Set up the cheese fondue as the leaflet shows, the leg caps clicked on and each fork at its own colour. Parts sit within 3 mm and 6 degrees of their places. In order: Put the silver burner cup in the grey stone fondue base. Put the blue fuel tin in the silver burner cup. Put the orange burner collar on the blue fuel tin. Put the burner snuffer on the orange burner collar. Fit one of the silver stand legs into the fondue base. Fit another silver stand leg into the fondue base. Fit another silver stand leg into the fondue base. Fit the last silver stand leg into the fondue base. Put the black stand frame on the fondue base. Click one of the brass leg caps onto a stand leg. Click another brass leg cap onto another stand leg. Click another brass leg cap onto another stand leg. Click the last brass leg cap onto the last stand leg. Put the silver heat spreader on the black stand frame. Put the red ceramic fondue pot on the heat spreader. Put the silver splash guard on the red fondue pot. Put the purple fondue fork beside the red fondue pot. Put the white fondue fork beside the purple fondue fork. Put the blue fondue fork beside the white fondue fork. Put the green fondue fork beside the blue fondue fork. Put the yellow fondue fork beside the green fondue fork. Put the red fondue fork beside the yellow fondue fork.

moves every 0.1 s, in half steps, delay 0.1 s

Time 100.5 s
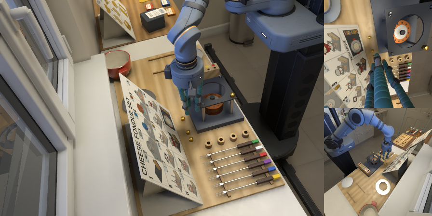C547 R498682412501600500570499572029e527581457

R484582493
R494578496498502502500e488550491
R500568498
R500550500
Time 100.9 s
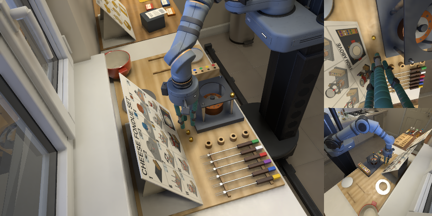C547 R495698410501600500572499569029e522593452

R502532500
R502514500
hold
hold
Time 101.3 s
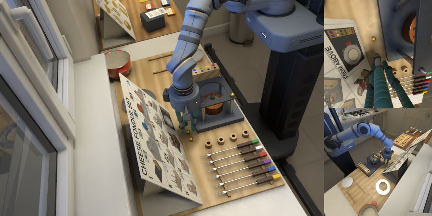C547 R495704410500600500572500569029e521597451

hold
hold
R500504500500504500500
R500510500500508500500
R500520500500510500500
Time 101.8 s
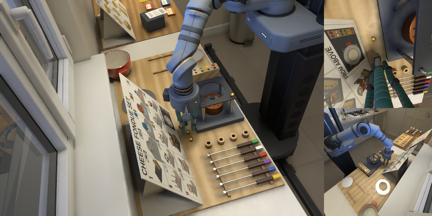C547 R495705410500600500573500568029e521597451

R500526500500512500500
R500526502
R500520500
hold
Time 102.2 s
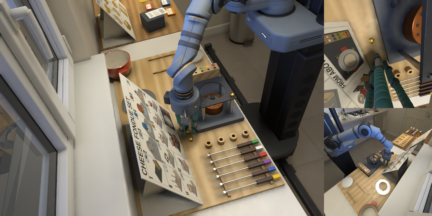C547 R495710410500600500578500563029e520601450

R500502500
hold
hold
R500500500500500500472
hold
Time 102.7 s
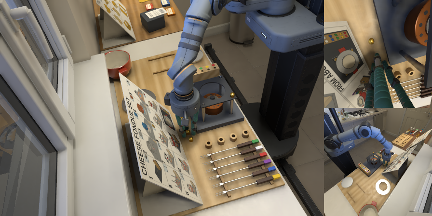C547 R495711410500600500578500563028e520601450

hold
hold
hold
hold
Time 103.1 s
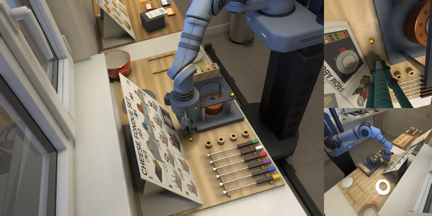C547 R495711410500600500578500563015e520601450

hold
hold
hold
hold
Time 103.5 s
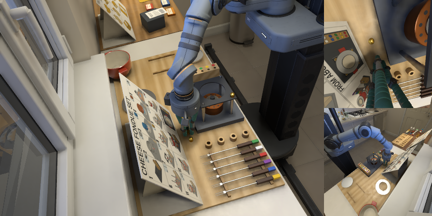C547 R495711410500600500578500563014e520601450

R500492500
R500480500
R500462502
R502446502
R506430504502498500500
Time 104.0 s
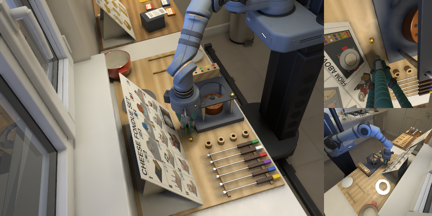C547 R495706410500600499578500563014e521598451

R512420505502496500500
R518412509502496500500
R525410513502494498500
R533416516502490498500
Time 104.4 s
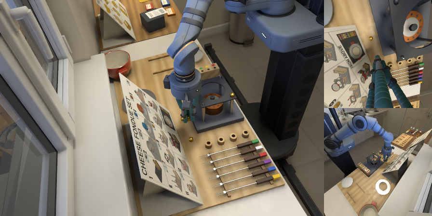C547 R497689412499600499576501565014e525587455

R537426520502488500500
R541450522502488500500
R543476522502488498500
R535502520502490498500
